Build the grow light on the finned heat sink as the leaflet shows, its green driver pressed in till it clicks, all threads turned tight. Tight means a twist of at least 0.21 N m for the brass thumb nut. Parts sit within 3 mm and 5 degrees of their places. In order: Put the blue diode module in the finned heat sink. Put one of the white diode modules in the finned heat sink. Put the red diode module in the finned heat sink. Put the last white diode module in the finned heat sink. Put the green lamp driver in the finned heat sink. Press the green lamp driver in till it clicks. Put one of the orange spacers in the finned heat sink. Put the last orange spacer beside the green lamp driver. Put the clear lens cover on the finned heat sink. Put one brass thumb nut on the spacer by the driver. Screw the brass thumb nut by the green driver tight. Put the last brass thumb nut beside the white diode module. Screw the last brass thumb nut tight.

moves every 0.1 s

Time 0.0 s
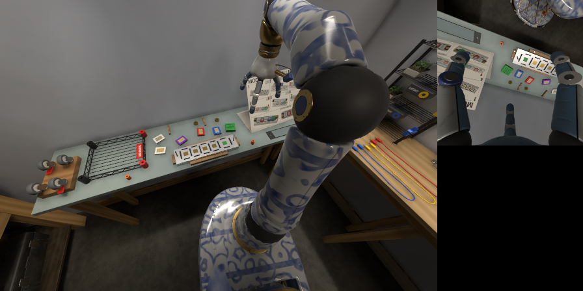C555 R537588367500600499401500485142t500418647i571541647m429541647e539534287

hold
B503501500
B511502500
B522504500
B531506500
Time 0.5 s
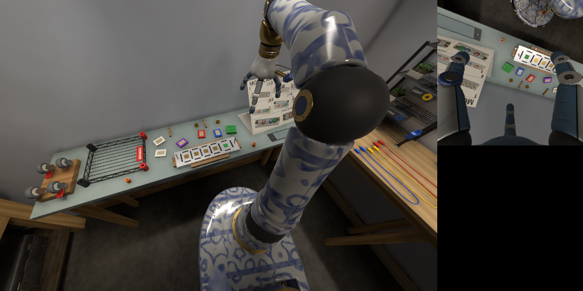C555 R537588367500600500401500485142t500418647i571541647m429541647e539534285

B536507500
B537507500
B533507500
B526505500
B515503500
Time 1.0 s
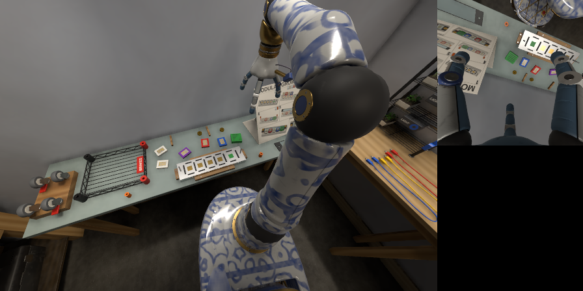C555 R537588367500600499401500485142t500418647i571541647m429541647e539534286

hold
hold
hold
hold
hold
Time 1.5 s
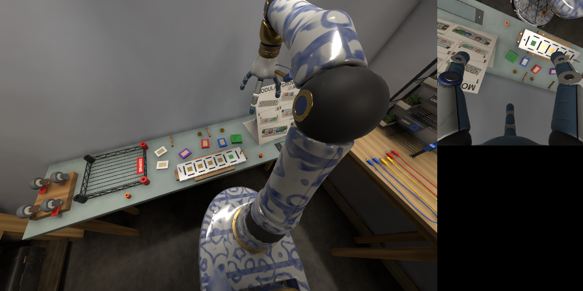C555 R537588367500600499401500485142t500418647i571541647m429541647e539534287

hold
R495511501500499499500t500502500i498499500m502499500
R490523502501499497500t500508500i493496500m507496500
R484535504501498495500t500512500i490494500m510494500
R481541504501498494500t500511500i491495500m509495500
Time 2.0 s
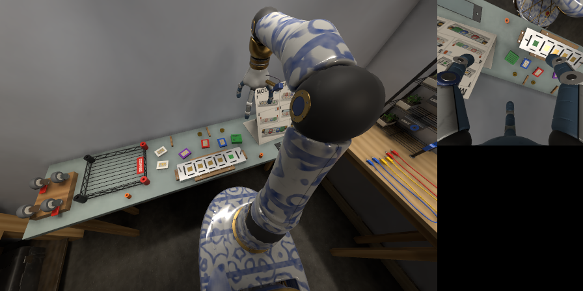C555 R533599368505600500402505483128t500428647i562536647m438536647e538534287

R479545505501497494500t500508500i491495500m509495500
R479546505502497494500t500506500i491495500m509495500
R479546505502497494500t500505500i491495500m509495500
R479546504502497494500t500505500i491495500m509495500
R479545504502497494500t500507500i492495500m508495500
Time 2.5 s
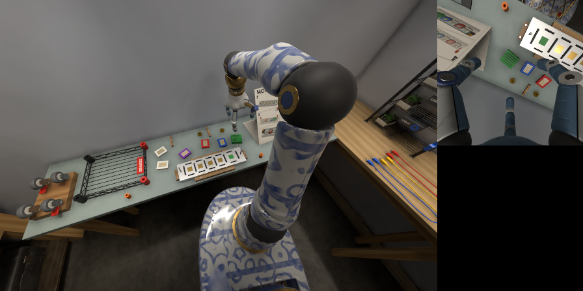C555 R522623371516599503404517479102t500438647i550529647m450529647e536536294

R479545504502497494500t500507500i497498500m503498500
R479546504502498494500t500508500i497498500m503498500
R479546504502498494500t500501500i494497500m506497500
R481542504502497495500t500515499i474485495m526485495
R483537504502497496500t500501500i499500500m501500500
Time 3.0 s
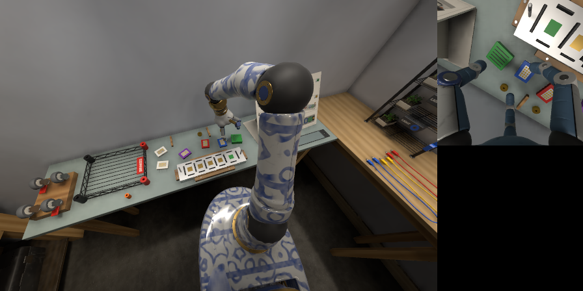C555 R513644373526596506407527475081t500446647i540523647m460523647e531542308

R488528503502498497500t500502500i501500500m499500500
R492518501501499498500t500496500i513507501m487507501
R496509500i507504500m493504500
hold
hold
hold
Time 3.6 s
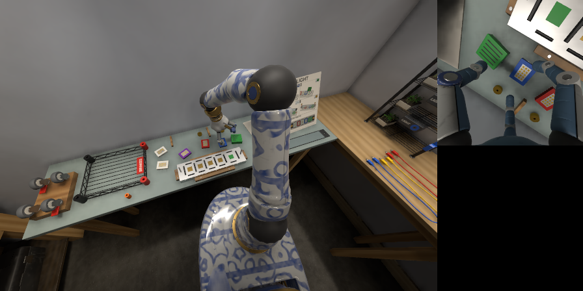C555 R509653374529595508408530474087t500448647i544526647m456526647e527546314

R501507503t500497500i503502500m497502500
R502514505500501499500t500495500i505503500m495503500
R502517505t500495500
R502515503t500503500i497498500m503498500
R501513501t500511500i490494500m510495500
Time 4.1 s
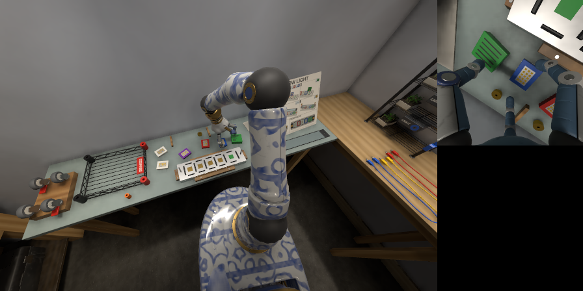C555 R510660376530595508408531475096t500444647i548528647m452528647e526549318

R500510500t500512500m510494500
Rt500511500i490494500m510494500
R500502500t500501500i498499500m501499500
Rt500504499i493497499m506496499
Rt500508498i489494498m511494498
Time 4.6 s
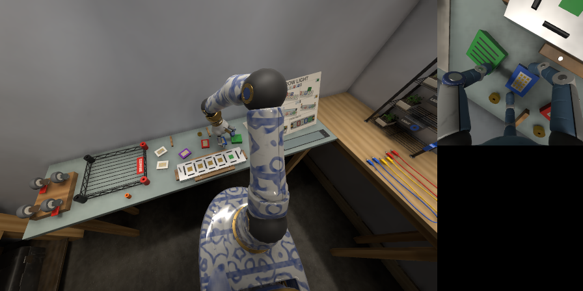C555 R510662376530595508408531475071t500456647i538521647m462522647e526551319

Rt500510498i488493497m513493497
Rt500502501i501501501m499501501
Rt500499501i498500500m502500500
Ri501503501m499502501
R500501500i500502501m500502501
hold
Ri500502501
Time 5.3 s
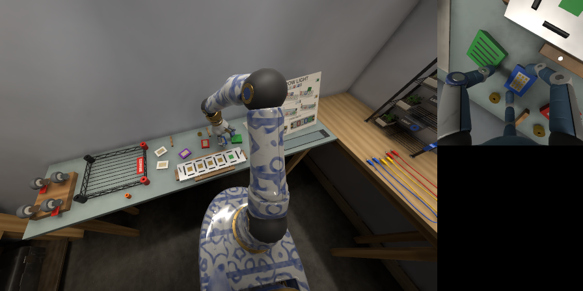C555 R510662376530595508408531475061t500462646i534518647m466519647e526550319

R500501500
Ri498502500m502501500
hold
R500499499
R500491495i497501500m503501500
R499482488
R497478474500499500500
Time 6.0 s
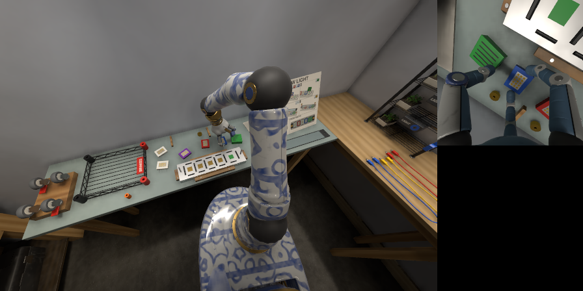C555 R510658372530595508408531475060t500462646i532521647m468520647e526548316

R496478463i500499499m500499499
R495480454500499500500
R495481451499499500500i501499500m499499500
R495485451499498500500
R495490456
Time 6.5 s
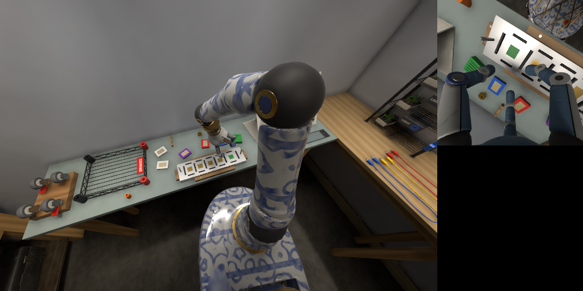C555 R507649348530595510409531472060t500462646i533519647m467519647e527537296

R497500469
R498508483
R499508494
R500503498
hold
hold
